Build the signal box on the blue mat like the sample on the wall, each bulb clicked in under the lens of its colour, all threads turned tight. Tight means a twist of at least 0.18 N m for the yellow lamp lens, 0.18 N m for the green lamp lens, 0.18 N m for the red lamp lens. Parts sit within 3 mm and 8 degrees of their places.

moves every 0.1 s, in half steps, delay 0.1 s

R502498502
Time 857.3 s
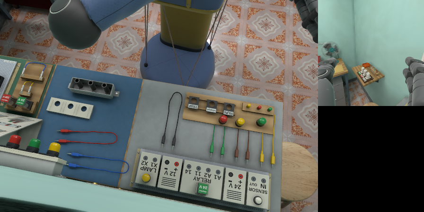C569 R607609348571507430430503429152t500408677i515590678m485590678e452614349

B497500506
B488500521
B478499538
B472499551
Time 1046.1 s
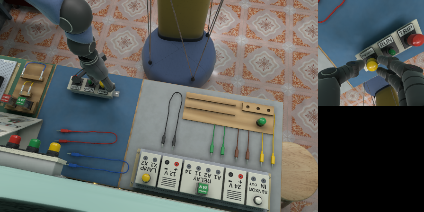C569 R445710355501600500419501558027t500474677i515524678m485524678e365582416

R502496504500404500500
R502496502500404500500e502492502
R502498502500402500500t500501500
R502496504500402500500t500506500i500496501m500496501e502490504
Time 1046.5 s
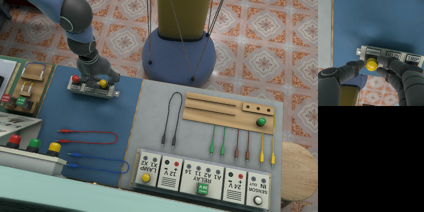C569 R445710355501600500400501491027t500474677i515524678m485524678e366580416

R500498504500404500500
R502496504500414500500t500506500i500496500m500495500
R502498502500436500500t500500499i500494500m500494500e484528501
R500498502500478500500i500494500m500494500
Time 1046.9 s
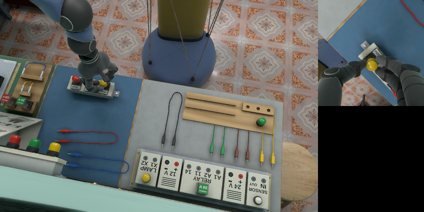C569 R445710355501600500421500438019t500479677i515520678m485520678e367579416

R500500502500540500500t500505498i500498499m500498499
R504498502500582500500t500511497i500498498m500497498
R504498502500598502500t500515495i500495497m500494496
R502498500500602502500t500514495i500493497m500492496e492514499
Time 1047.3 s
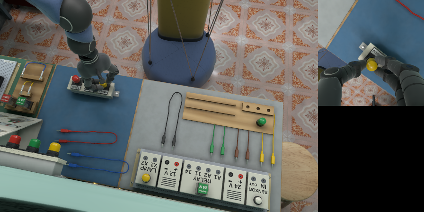C569 R445710355501600500406501467016t500480676i515518678m485519678e364584416

R500496500498602500500m500492497
R500496500498600500500t500512496e492512503
R500496500500600500500
R500496500500600500500e498512498
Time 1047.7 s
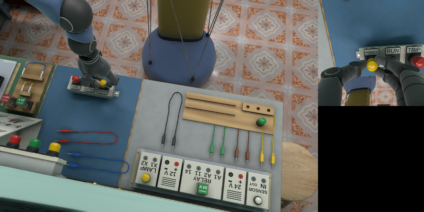C569 R445710355501600499408501540015t500480676i515518677m485518678e363586416

R500496500500600500500
R500496502500600500500e496512500
R498496502500600500500
R500496502500598500500
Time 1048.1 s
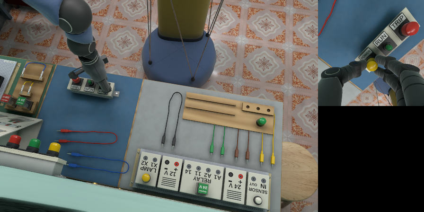C569 R444710355501600500459501591015t500480677i515518677m485518678e363588416

R500496502500598500500e496510500
R500496504500598502500e504492500
R500496504500596502500e500494502
R500496504500596500500
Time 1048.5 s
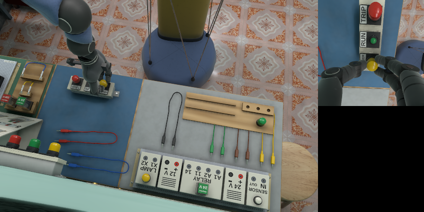C569 R444710355500600500529500596015t500480677i515518677m485518678e362589416

R500498504500598500500e492512503
R500498504500600500500
R502496504500598500500e494512502
R502496504500598500500
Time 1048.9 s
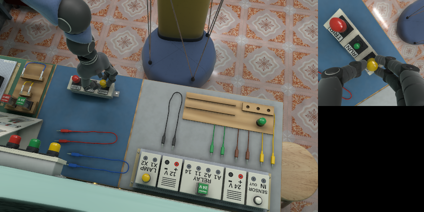C569 R443710355500600500586500552015t500481677i515518677m485518678e361590416

R502496504500596500500e496512500
R504496504500596500500
R504496504500596500500e494510502
R504498502500594500500
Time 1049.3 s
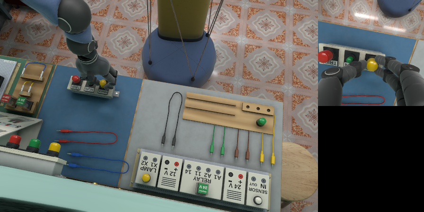C569 R443710355500600500597500474015t500481677i515518677m485518678e361593416

R504496502500594500500e492512503
R504496502500594500500
R504498502498596500500e494510502
R504496502498596500500
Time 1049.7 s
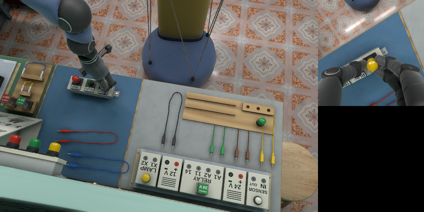C569 R444710356500600500564500423015t500480677i515518677m485518678e360594416

R504496502500596500500e494510502
R504498500500594500500
R504496500500588500500t500509497i500495498m500494498e494510502
R502496500498558500500t500503499i500498500m500498500
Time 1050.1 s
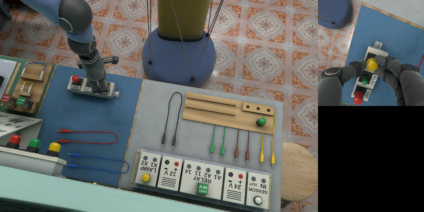C569 R444710356500600500492500400015t500480677i515518677m485518678e360596415

R502496500498524500500t500499500i500501500m500501500
Rt500498500i500502500m500502500
Rt500497500i500504500m500504500
Rt500497500i500504500m500504500
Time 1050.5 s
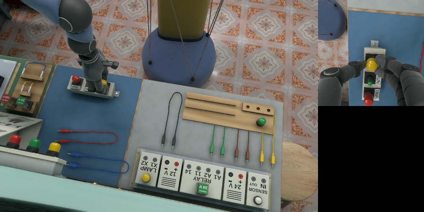C569 R444710356500600499482500402020t500477677i515520678m485520678e360596416

R502496502
hold
Ri500501500
hold
R502496502i500501500m500501500
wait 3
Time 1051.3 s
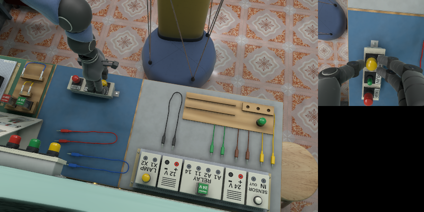C569 R444710356500600499482499402026t500475677i515524678m485524678e360596416

R502498502500460500500
R502498502500420500500e498496504
R500496502500404500500
R500496502500404500500
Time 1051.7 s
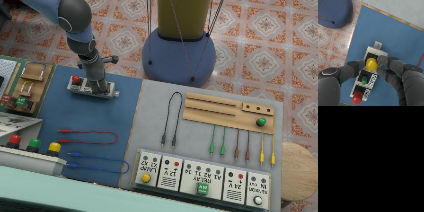C569 R444710356501600499528499404026t500475677i515524678m485524678e360595416

R500496502500406500500e502496502
R500498500500406502500
R502496500500404502500e502492500
R502498500500404500500
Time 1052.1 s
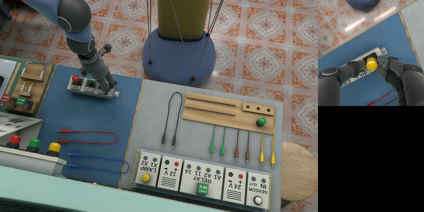C569 R444710355500600500584500445026t500475677i515524678m485524678e360593416

R502496500500406500500e498496504
R500498500500406500500
R502496500500406500500e502494502
R502496500500406500500
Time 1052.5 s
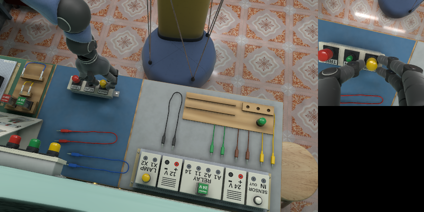C569 R444710355501600500600499503026t500475677i515524678m485524678e361592416

R502496500500404502500e502492500
R502498500500402502500
R504498500500402500500e504492500
R504498500500402500500
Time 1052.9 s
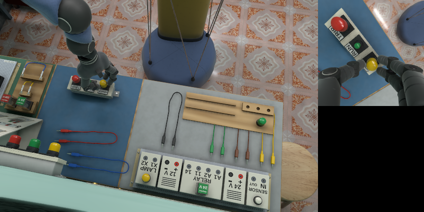C569 R444710355500600500566500575026t500475677i515524678m485524678e362589416

R504496502500402500500e500494502
R504496502500400500500
R504496502500400500500e502492502
R504498502500402500500
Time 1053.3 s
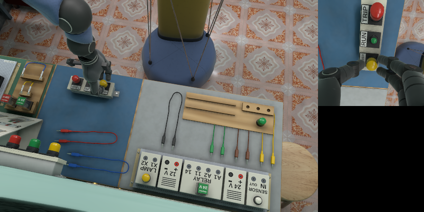C569 R444710355500600500499500600026t500475677i515524678m485524678e363587416

R504496502500402500500e500492504
R504498504500402500500
R502496504500402500500e500492504
R502496504500402500500
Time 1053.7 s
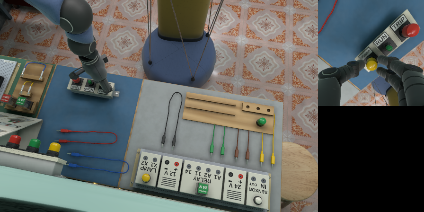C569 R445710355500600500440500580026t500475677i515524678m485524678e364586416

R502496502500400500500e500492504
R504498504500400500500
R504498504500400500500e502492502
R502498504500400500500
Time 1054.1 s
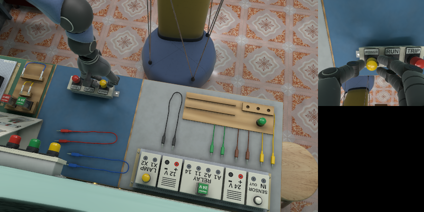C569 R445710355500600500402500519026t500475677i515524678m485524678e365583416

R500496504500402500500t500505499i500497500m500497500e500492504
R500496504500402500500t500506499i500496500m500495500
R502496502500402500500t500506500i500496500m500495500e500492504
R502498502500418500500t500500499i500496500m500495500e492514503
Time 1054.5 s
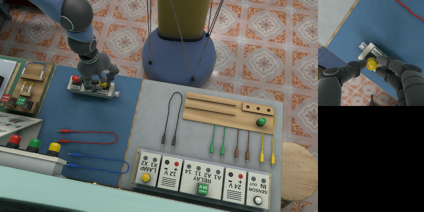C569 R445710355500600500414500448020t500478677i515521678m485521678e366581416

R500498502500442500500t500499500i500496500m500495500e484532501
R500500502500496500500i500496500m500500499
R502498502500556500500t500507498i500498499m500498499
R504498502500590500500t500513496i500495498m500494498
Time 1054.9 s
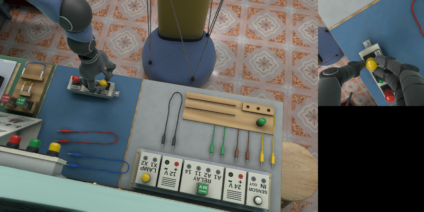C569 R444710355501600500423500437018t500478677i515518678m485519678e364585416

R504498500500598500500t500518493i500491496m500489496e494514498
R502498500500598500500i500490496m500488496
R502498500500596500500i500490496e496512500
R500496500500598500500
